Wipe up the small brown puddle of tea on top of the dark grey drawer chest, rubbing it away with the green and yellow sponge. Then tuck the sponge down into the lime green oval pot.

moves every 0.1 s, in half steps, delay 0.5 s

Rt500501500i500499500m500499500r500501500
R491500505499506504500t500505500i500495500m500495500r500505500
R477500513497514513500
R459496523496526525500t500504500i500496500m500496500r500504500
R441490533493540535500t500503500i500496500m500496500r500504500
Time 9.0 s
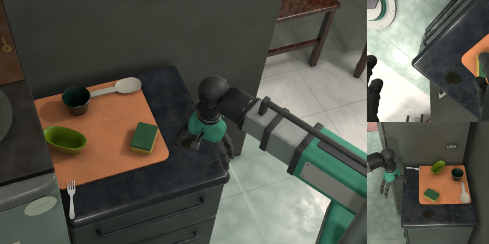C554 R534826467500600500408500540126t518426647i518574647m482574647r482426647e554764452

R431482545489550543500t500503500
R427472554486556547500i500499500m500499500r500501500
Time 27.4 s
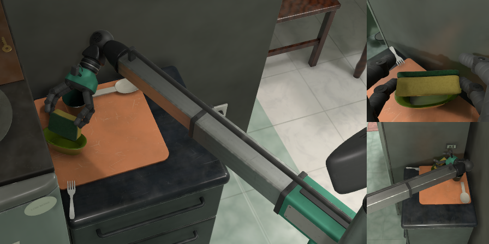C554 R437850508462544418409500542081t518452647i518548647m482549647r482451647e478823541

R496526489513500493500
R495524491513500493500
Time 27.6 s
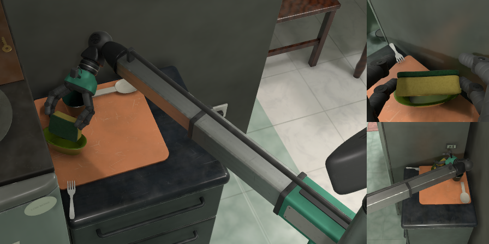C554 R437852507464547419409500541081t518452647i518548647m482549647r482451647e477823540

R496522492512500494500
R496520492512500494500
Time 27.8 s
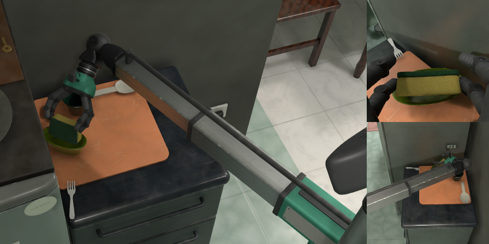C554 R436855506465551422409500541081t518452647i518548647m482549647r482451647e476823538

R498516493511500496500
R500510497507500498500t500496500i500505500m500502500r500498500
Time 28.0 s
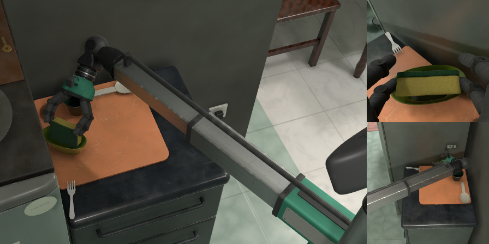C554 R436858505466556425409500541081t518452647i518548647m482549647r482451647e475823535

R500504500t500491500i500509500m500507500r500493500
Rm500508500r500491500
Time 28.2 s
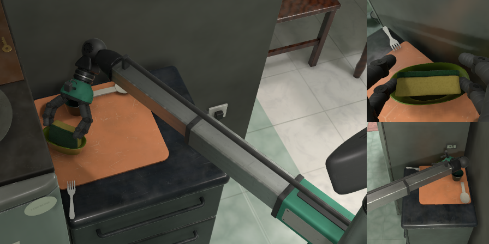C554 R435860504468561427409500541081t518452647i518548647m482549647r482451647e474823533

Rm500507500r500493500
Rm500504500
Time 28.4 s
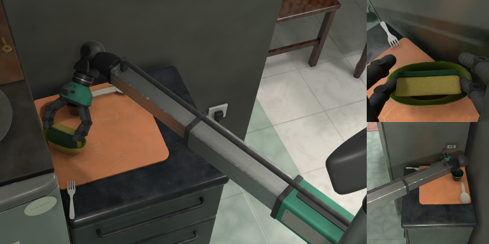C554 R435863503469564430409500541081t518452647i518548647m482549647r482451647e473823530

Rm500501500r500499500
Rr500501500
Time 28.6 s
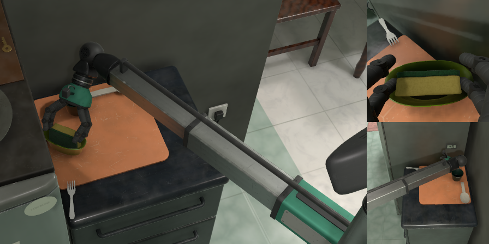C554 R435864503469566431409500541084t518450647i518550647m482550647r482450647e473823529

Rm500499500r500501500
hold
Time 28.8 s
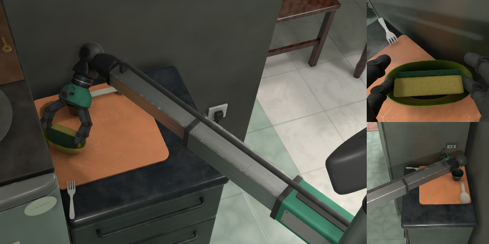C554 R435864503469566431409500541096t518444647i518556647m482556647r482444647e473823529

R500494500497500500500
R502488501493500502500
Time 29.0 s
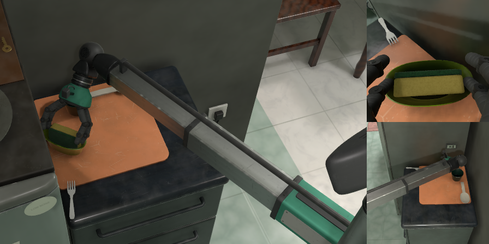C554 R435864503469566431409500541098t518443647i518557647m482558647r482442647e473823529

R502480504488500506500
R502474504487500507500
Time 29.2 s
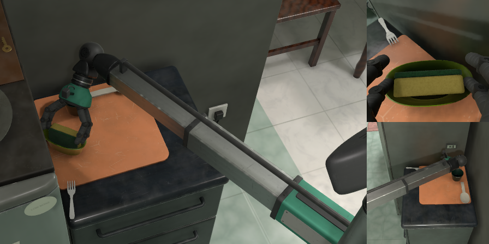C554 R435864503469566431409500541098t518443647i518557647m482558647r482442647e473823529

R500474503487500507500
R500478500489500504500
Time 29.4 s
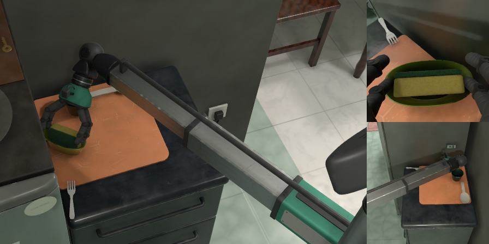C554 R435863503469566431409500541098t518443647i518557647m482557647r482443647e473823529

R500488500493500502500
hold
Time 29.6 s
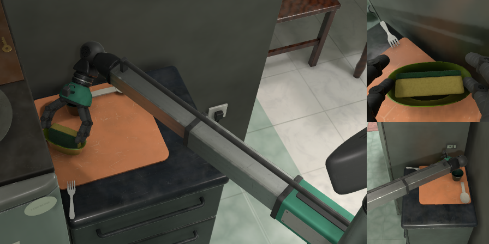C554 R435862503468563429409500541098t518443647i518557647m482557647r482443647e473823530

R500498500
hold
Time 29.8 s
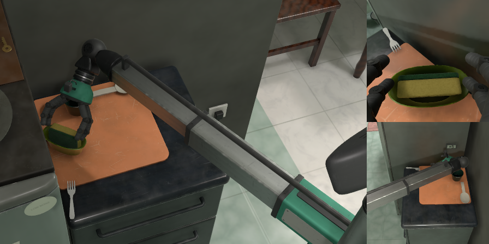C554 R435859504467558426409500541098t518443647i518557647m482557647r482443647e474823532

hold
hold
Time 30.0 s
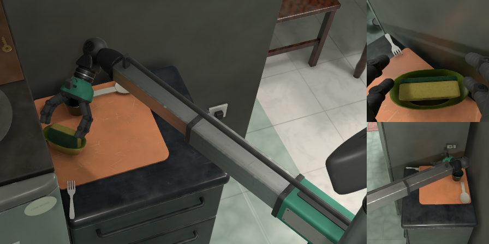C554 R435857504466555424409500541098t518443647i518557647m482557647r482443647e475823534

Rt500508500i500492500m500492500r500508500
R500498500t500512500i500489500m500488500r500512500
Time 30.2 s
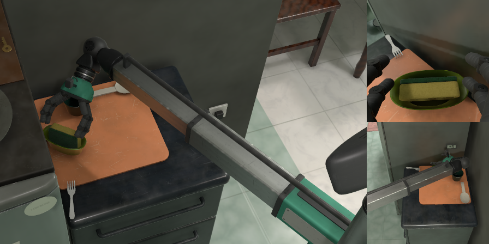C554 R435857504466554423409500541098t518443647i518557647m482557647r482443647e475823534

Ri500489500m500488500r500512500
Rt500507500i500489500m500488500r500512500
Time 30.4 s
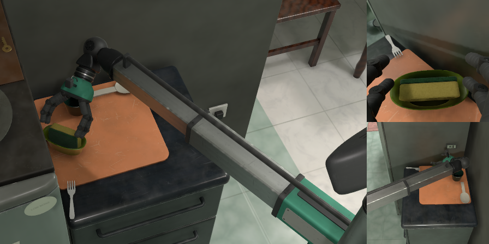C554 R435856504466554423409500541098t518443647i518557647m482557647r482443647e475823534

R498500499i500495500m500495500r500505500
Rt500503500i500495500m500495500r500505500
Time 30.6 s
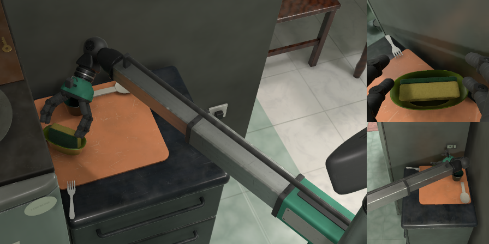C554 R435856504466554423409500541098t518443647i518557647m482557647r482443647e475823534

R501502498t500501500i500499500m500499500r500501500
R501504498503500500500t500503499i500486498m500486498r500514498
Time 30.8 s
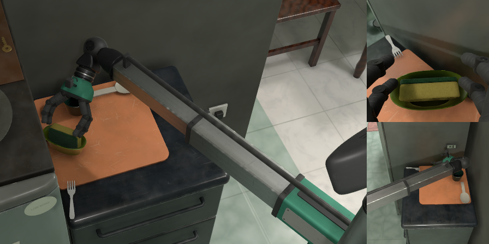C554 R435856504466554423409500541082t518451647i518549647m482549647r482451647e475823534

R498506499504500498500t500502500i500498500m500498500r500502500
R498508499505500497500t500508499i500489499m500489499r500511499
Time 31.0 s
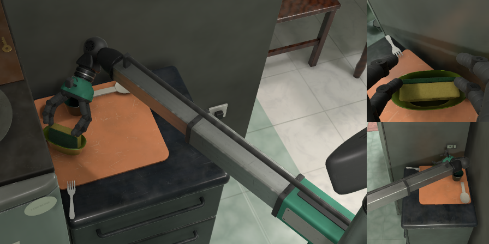C554 R435856504466554423409500541073t518455647i518544647m482543647r482457647e475823534

R498514499508500496500t500502500i500505501m500505501r500495501
R500518497510500497500
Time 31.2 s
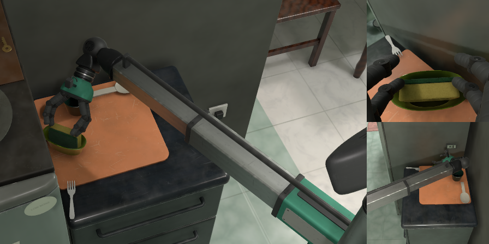C554 R435856504466554423409500541070t518456647i518542647m482541647r482459647e475823534

R500520497511500496500r500493500
R498520499509500495500i500503500m500505500r500495500
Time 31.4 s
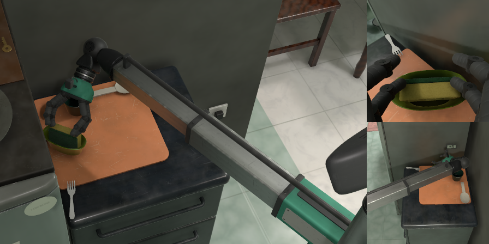C554 R435857503466555424409500541063t518458647i518536646m482536646r482464646e475823534

R498518499509500495500r500495500
R500516500508500496500m500505500
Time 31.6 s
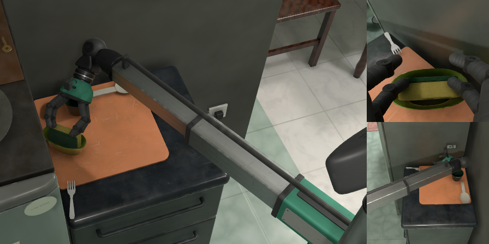C554 R435858503467557425409500541057t518461646i518534646m482534646r482466646e474823533

R500508500
hold
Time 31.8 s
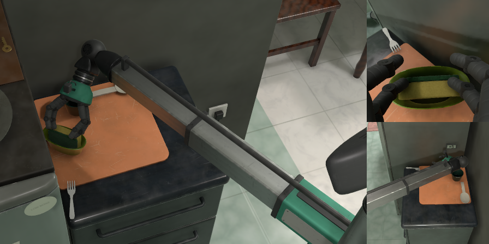C554 R435860503467560427409500541061t518461646i518538647m482536647r482463647e474823532

R499504502501500498500m500504501r500496501
hold
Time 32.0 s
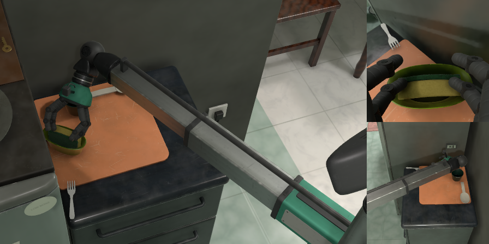C554 R435862503468564430409500541063t518461646i518539647m482537646r482462646e473823530

R500498503500500500500m500504501
R502484504490500503500
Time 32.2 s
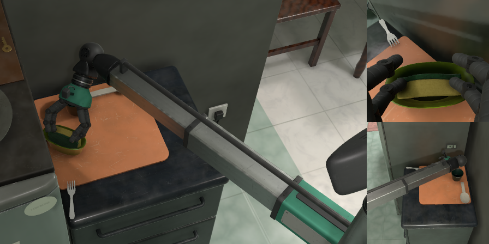C554 R435863503469566431409500541063t518460646i518540647m482538646r482461646e473823529

R501468506481500508500m500504500
R501462506477500510500
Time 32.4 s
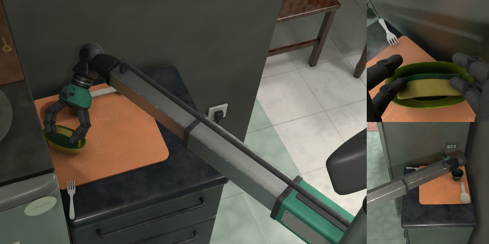C554 R435864503469566431409500541063t518460646i518540647m482539646r482461646e473823529

R505460507479502511500t500495500i500505500m500506500r500496500
R512468507483506509500t500487500i500513500m500511500r500489499
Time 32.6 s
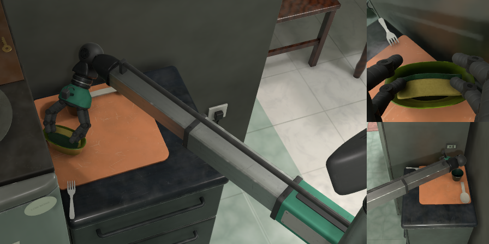C554 R435864503469566432409500541063t518460646i518540647m482539647r482460647e472823529

R524478509488510506500t500482500i500518500m500515500r500485499
R543482513491518505500
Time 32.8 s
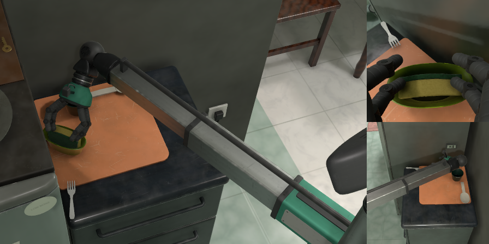C554 R435861503468562429409500541063t518460646i518540647m482540647r482459647e473823530

R564484519492526504500
R577486522492532504500t500498500r500497500
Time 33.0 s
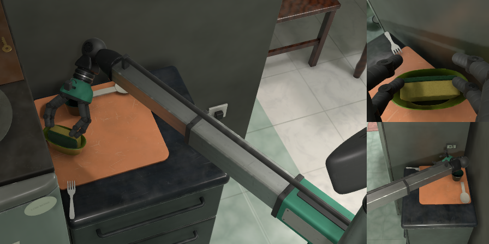C554 R435857503466555424409500541063t518460646i518540647m482543647r482458647e474823533

R583488524493536505500
R590490525496538505500
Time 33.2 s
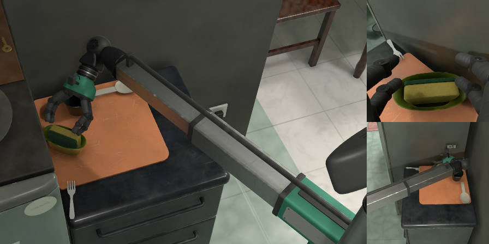C554 R437854504462550422410500543078t518452647i518547647m482549647r482452647e477823535

R591490526498538503500
R587490525498536503500
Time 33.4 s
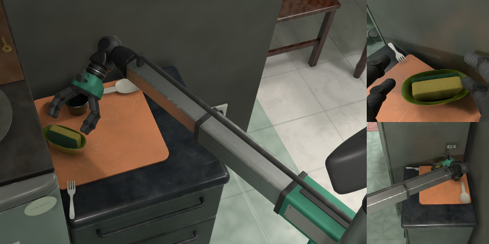C554 R442852506455547424414500551098t518443647i518556647m482557647r482444646e484823536

R578492521498534503500
R563496517498528503500
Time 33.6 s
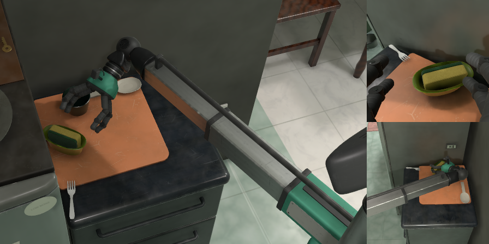C554 R451850509445544429421500561100t518442647i518558647m482558647r482442646e498823535

R550496514498522503500
R527498508499512502500
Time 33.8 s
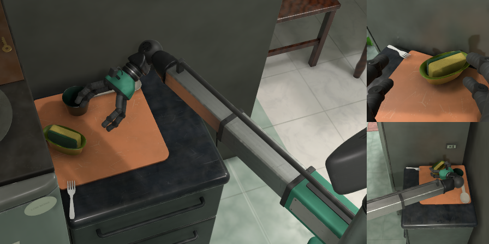C554 R460849512434542437431500572100t518442647i518558647m482558647r482442646e513823532

hold
hold
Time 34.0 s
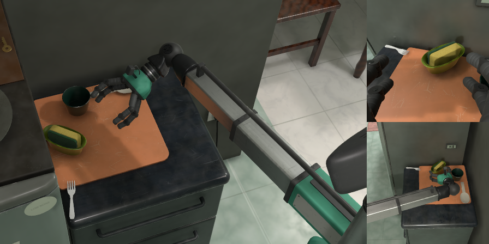C554 R470848515426541447441500581100t518442647i518558647m482558647r482442646e527823529

hold
hold
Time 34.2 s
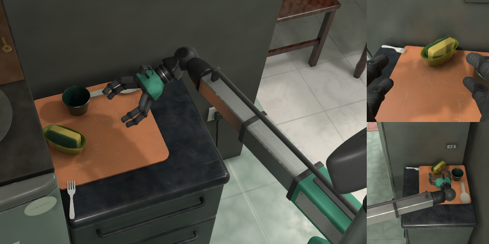C554 R476847517421540454450500587100t518442647i518558647m482558647r482442646e538823526

hold
hold
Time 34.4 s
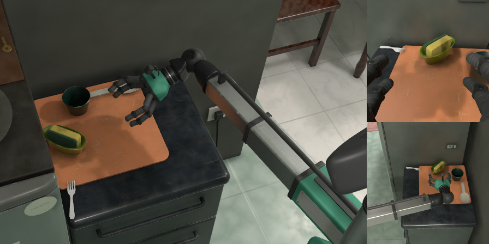C554 R478847518419539457453500588100t518442647i518558647m482558647r482442646e543823524

hold
hold
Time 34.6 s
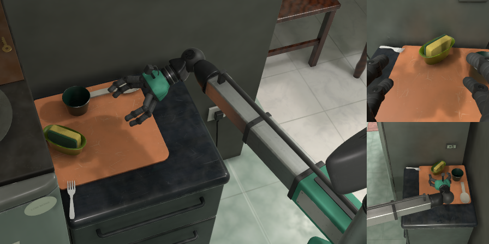C554 R478847518419539456453500588100t518442647i518558647m482558647r482442646e543823525

hold
hold
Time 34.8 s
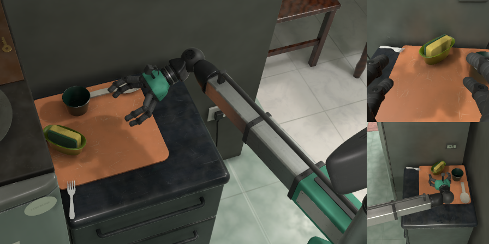C554 R478847518419539456453500588100t518442647i518558647m482558647r482442646e543823525

hold
hold
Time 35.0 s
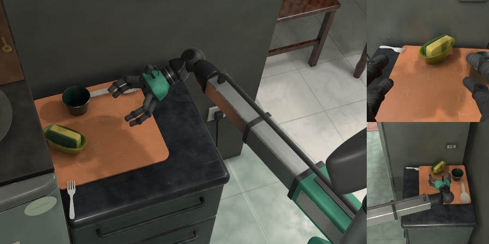C554 R478847518419539456453500588100t518442647i518558647m482558647r482442646e542823525

hold
hold
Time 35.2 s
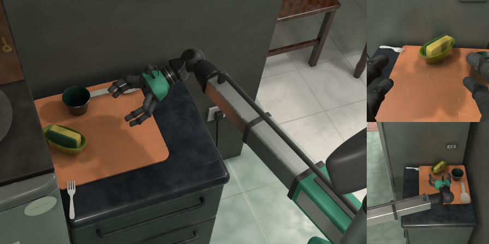C554 R478847518419539456453500588100t518442647i518558647m482558647r482442646e542823525

hold
hold
